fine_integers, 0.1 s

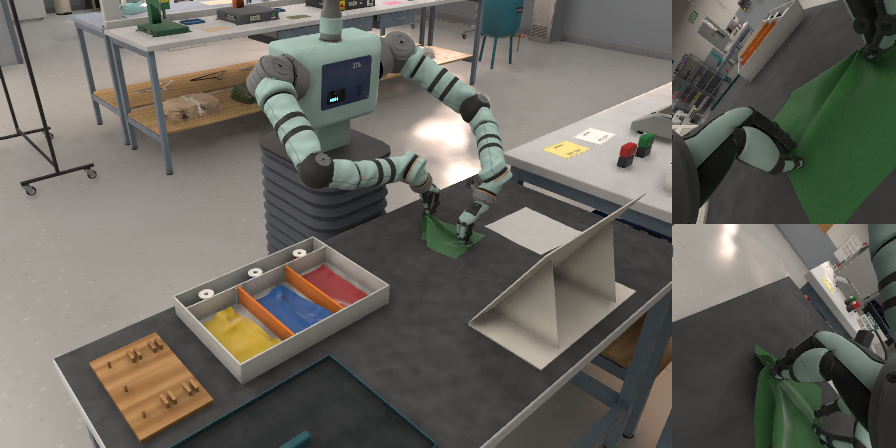R 349 90 50, 1 1 -100, 3 100 1, 0, tips 12 41 104, 19 38 104, 4 45 107. L 485 96 13, 0 0 -100, -7 100 0, 11, tips 14 -22 106, 17 -46 105, 3 -45 105. Base. Camera 1298 -1072 856, -66 56 -50, 65 76 0
34864,9033,4961,411,31362,92,0,1228,4136,10406,1948,3839,10417,448,4470,10715,48537,9617,1313,-1149,31379,57,1123,1421,-2177,10569,1740,-4583,10534,321,-4536,10473,0,0,0

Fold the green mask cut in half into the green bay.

34906,9022,4943,408,31366,99,0,1466,5985,9638,1586,2875,9924,427,3316,10115,48495,9938,946,-1133,31392,-43,623,1456,-2670,10511,1738,-4591,10534,322,-4555,10483,-2,8,1
